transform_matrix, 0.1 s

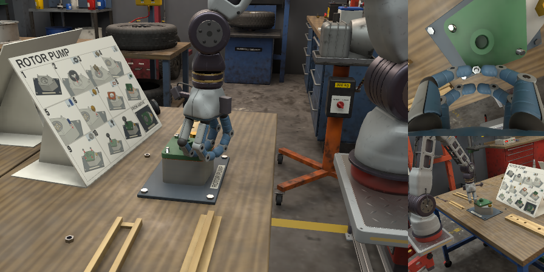R 685 83 74, 1 0 -100, -45 -89 0, 13, tips 18 -13 130, 18 16 129, -18 9 129, -18 -8 129. Base. Camera 554 849 405, 16 -92 -34, -98 -18 1
matrix: 0.891 -0.454 0.008 0.685 -0.454 -0.891 -0.001 0.083 0.007 -0.003 -1.000 0.074; gripper: 0.013; thumb: 0.018 -0.013 0.130; index: 0.018 0.016 0.129; middle: -0.018 0.009 0.129; ring: -0.018 -0.008 0.129
base: 0.000 0.000 0.000

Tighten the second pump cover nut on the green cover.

matrix: 0.999 0.044 0.007 0.683 0.044 -0.999 0.003 0.075 0.007 -0.003 -1.000 0.074; gripper: 0.016; thumb: 0.018 -0.015 0.129; index: 0.018 0.017 0.129; middle: -0.018 0.011 0.129; ring: -0.018 -0.010 0.129
